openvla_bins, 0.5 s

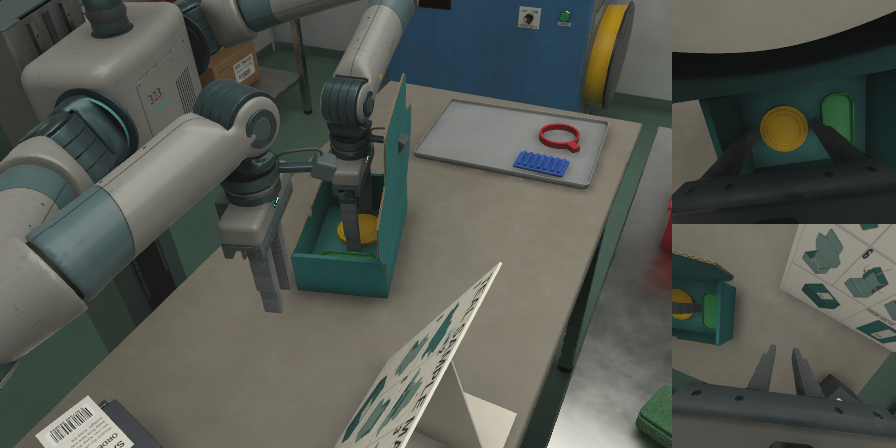R -77 89 785, 10 76 64, -20 64 -74, 30. L 45 4 1112, 11 77 63, -23 64 -73, 103. Base. Camera 1580, -10 -77 -64

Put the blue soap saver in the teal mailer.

128 128 128 128 128 128 60 123 50 91 128 130 131 205 128 128 128
